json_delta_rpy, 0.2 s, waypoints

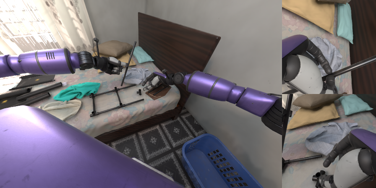R 840 272 82, -37 63 -68, 88 47 -5, 12, tips 26 54 218, 35 108 219, 4 76 130, -17 70 116, -37 68 104. L 864 448 249, 56 -78 -29, -60 -62 51, 0, tips 29 -65 196, 32 -98 198, 12 -79 110, -18 -75 98, -39 -73 89. Camera 219 33 671, 63 29 -72, 41 -91 -1

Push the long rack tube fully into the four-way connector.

{"right": {"position": {"x": 0.4, "y": 1.2, "z": 0.2}, "rotation": {"roll": 0.0, "pitch": 0.0, "yaw": 0.1}, "thumb": {"thumb_x": -0.7, "thumb_y": -0.1, "thumb_z": -0.5}, "index": {"index_x": -1.0, "index_y": 1.9, "index_z": 0.3}, "middle": {"middle_x": -0.7, "middle_y": -0.6, "middle_z": -0.7}, "ring": {"ring_x": 0.0, "ring_y": 0.0, "ring_z": 0.1}, "little": {"little_x": 1.0, "little_y": -0.2, "little_z": -0.4}}, "left": {"position": {"x": -10.4, "y": -26.0, "z": 10.0}, "rotation": {"roll": -3.5, "pitch": -6.2, "yaw": -5.8}, "thumb": {"thumb_x": 1.6, "thumb_y": -15.0, "thumb_z": -6.5}, "index": {"index_x": 2.2, "index_y": 15.0, "index_z": -7.8}, "middle": {"middle_x": 0.0, "middle_y": 0.0, "middle_z": -0.1}, "ring": {"ring_x": -0.4, "ring_y": -0.5, "ring_z": -0.4}, "little": {"little_x": 1.0, "little_y": 0.2, "little_z": -0.1}}}
